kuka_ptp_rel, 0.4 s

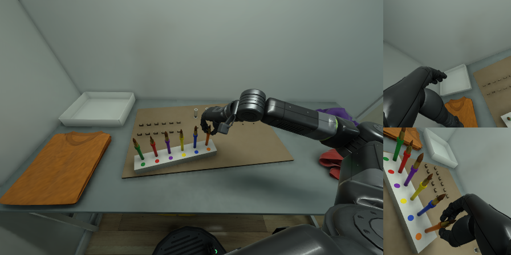R joints 64 66 -61 126 60 -63 28, 440 -213 955, 10 -2 -99, 85 52 8, 12, tips 15 30 124, 24 57 125, 6 58 124, -10 43 56, -22 42 51. L joints 121 17 -52 59 63 -115 33, 525 152 1371, 0 0 -100, -100 0 0, 96, tips 15 12 123, 21 -106 124, 4 -106 125, -13 -107 122, -28 -104 102. Torso joints 285. Base. Head -17 44. Camera 94 -25 1376, 66 -21 -72, -29 -96 1

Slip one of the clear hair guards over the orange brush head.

R: PTP_REL {A1 5.91, A2 -0.58, A3 3.53, A4 -0.47, A5 6.94, A6 -6.33, A7 -0.91}
R: GRIP(29.0)
R: SET_thumb({thumb_x 0.0, thumb_y -2.7, thumb_z -0.1})
R: SET_index({index_x -1.0, index_y 6.4, index_z -0.3})
R: SET_middle({middle_x 0.0, middle_y 6.2, middle_z 0.8})
R: SET_ring({ring_x 0.3, ring_y -3.4, ring_z 7.9})
R: SET_little({little_x -0.1, little_y -2.1, little_z 6.6})
L: PTP_REL {A1 -0.01, A2 0.02, A3 0.01, A4 0.07, A5 0.01, A6 -0.03, A7 0.04}
